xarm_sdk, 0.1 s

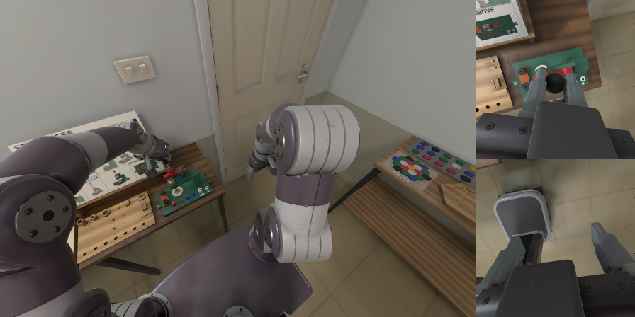R 274 -309 195, 0 0 -100, 0 -100 0, 94. L 495 3 269, 40 -19 -90, -40 -92 2, 27. Base. Camera 4 -40 742, 55 -33 -77, -52 -86 0
right.set_servo_cartesian([273.8, -308.9, 195.5, -179.9, 0.0, 0.0])
right.set_gripper_position(850)
left.set_servo_cartesian([495.1, 2.9, 269.1, 178.9, -25.9, -22.9])
left.set_gripper_position(242)
base.move(0.0, 0.0, 0.0)

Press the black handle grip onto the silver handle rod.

right.set_servo_cartesian([274.7, -308.8, 195.5, -180.0, 0.0, 0.0])
left.set_servo_cartesian([494.5, 3.6, 254.5, 178.9, -24.9, -22.9])
left.set_gripper_position(166)
base.move(-0.1, -0.1, 0.0)
